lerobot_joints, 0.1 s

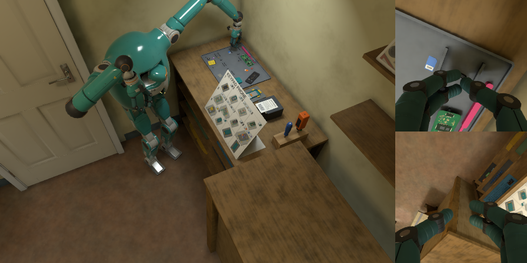R joints 103 79 -41 111 109 -113 -42, 391 -256 1236, 26 2 -97, -23 97 -4, 22, tips 0 -20 145, 12 19 146, -12 19 147. L joints 2 119 -64 80 -22 41 28, 155 737 865, 2 2 -100, 4 100 2, 0, tips 0 7 143, 12 -8 145, -12 -6 145. Torso joints 474. Base. Camera 1195 -707 2275, -42 40 -82, 73 69 -3
{"right_j1.pos": 102.5, "right_j2.pos": 79.4, "right_j3.pos": -41.0, "right_j4.pos": 110.9, "right_j5.pos": 109.4, "right_j6.pos": -113.3, "right_j7.pos": -41.8, "right_grip.pos": 17, "right_thumb_x.pos": 0.0, "right_thumb_y.pos": -20.0, "right_thumb_z.pos": 145.4, "right_index_x.pos": 11.5, "right_index_y.pos": 19.3, "right_index_z.pos": 146.1, "right_middle_x.pos": -11.5, "right_middle_y.pos": 19.0, "right_middle_z.pos": 146.5, "left_j1.pos": 2.1, "left_j2.pos": 119.4, "left_j3.pos": -63.6, "left_j4.pos": 79.9, "left_j5.pos": -21.6, "left_j6.pos": 40.9, "left_j7.pos": 27.7, "left_grip.pos": 0, "left_thumb_x.pos": 0.0, "left_thumb_y.pos": 7.3, "left_thumb_z.pos": 143.2, "left_index_x.pos": 11.5, "left_index_y.pos": -8.3, "left_index_z.pos": 145.3, "left_middle_x.pos": -11.5, "left_middle_y.pos": -5.9, "left_middle_z.pos": 145.0, "t1.pos": 474.2, "forward.pos": 0.0, "left.pos": 0.0, "turn_left.pos": 0.0}

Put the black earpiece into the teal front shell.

{"right_j1.pos": 102.4, "right_j2.pos": 79.5, "right_j3.pos": -40.9, "right_j4.pos": 110.9, "right_j5.pos": 109.3, "right_j6.pos": -113.2, "right_j7.pos": -41.9, "right_grip.pos": 18, "right_thumb_x.pos": 0.0, "right_thumb_y.pos": -19.6, "right_thumb_z.pos": 145.5, "right_index_x.pos": 11.5, "right_index_y.pos": 18.7, "right_index_z.pos": 146.3, "right_middle_x.pos": -11.5, "right_middle_y.pos": 19.2, "right_middle_z.pos": 146.6, "left_j1.pos": 2.2, "left_j2.pos": 121.1, "left_j3.pos": -62.9, "left_j4.pos": 81.0, "left_j5.pos": -21.8, "left_j6.pos": 41.6, "left_j7.pos": 28.8, "left_grip.pos": 0, "left_thumb_x.pos": 0.0, "left_thumb_y.pos": 5.7, "left_thumb_z.pos": 142.5, "left_index_x.pos": 11.5, "left_index_y.pos": -6.3, "left_index_z.pos": 144.6, "left_middle_x.pos": -11.5, "left_middle_y.pos": -5.6, "left_middle_z.pos": 144.9, "t1.pos": 474.2, "forward.pos": 0.1, "left.pos": -0.2, "turn_left.pos": 0.0}
